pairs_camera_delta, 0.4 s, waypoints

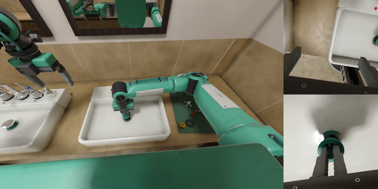R -100 118 595, 0 64 77, 100 -6 5, 10. L -360 -46 397, -1 64 77, 100 -5 5, 110. Base. Camera 628, 0 -64 -77

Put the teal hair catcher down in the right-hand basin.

R: position x=+0 y=+2 z=+3 rotation rx=+0.0 ry=-0.2 rz=+0.1 grip=-10 | L: position x=+1 y=+0 z=+0 | base forward=+0 left=+0 turn_left=+0.0
